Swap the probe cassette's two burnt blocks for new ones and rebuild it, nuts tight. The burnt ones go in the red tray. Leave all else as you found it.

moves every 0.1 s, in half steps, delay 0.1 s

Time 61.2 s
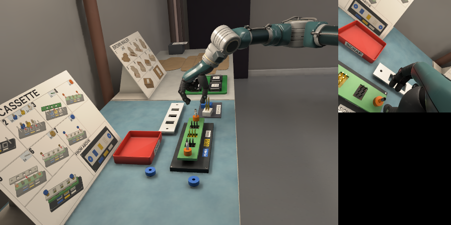C524 R515587467500600501402500520033t515522624i524570625m506570625r490540566l479539560e613543500

R504550497
R502526496t500505500i500494500m500495500
R501512498
R501504498t500505500i500494500m500494500
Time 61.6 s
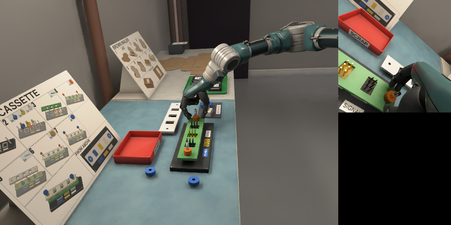C524 R515599467500600500402500520031t515524624i524569626m506569626r490540566l479539560e614546500

Rt499504500i500494500m500494500
Rt499504500i500494500m500494500
Rt500504500i500494500m500494500
Rt500501499i500498499m500499499
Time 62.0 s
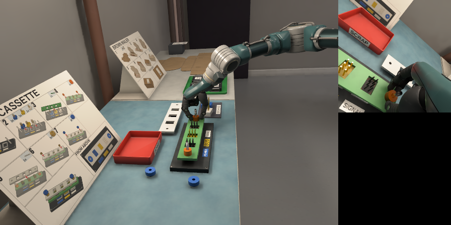C524 R515600467500600500402500520018t515529625i524561626m506562626r490540566l479539560e614546500

Rt501506498i499497498m500498498r500500499l500500499
Rt501511497i499496498m500496497r500500497l500500497
Rt501513497i499495499m500494498l501500497
Rt501510498m500496499r500500497
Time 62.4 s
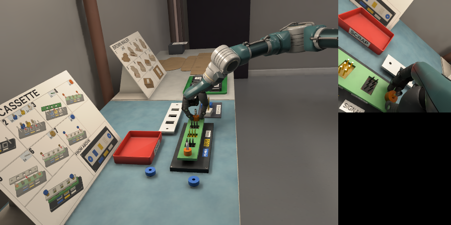C524 R515600467500600500402500520016t515529624i524560625m506561625r490540565l478539558e614546500

Rt501507498i499496499r500500497l501501498
Rr500500497l500500498
R502492496r500500497l500500498
R502480496r500500497l500500498
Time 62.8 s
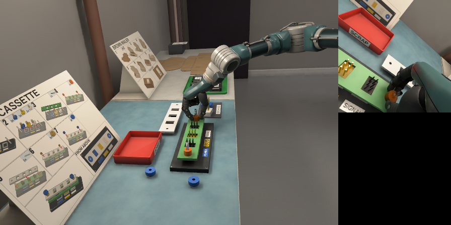C524 R515600467500600500402500520016t515530624i524560626m506561625r490540561l479540555e614546500

R501464498
R503450499r500501498l500501498
R503440499
R501440498
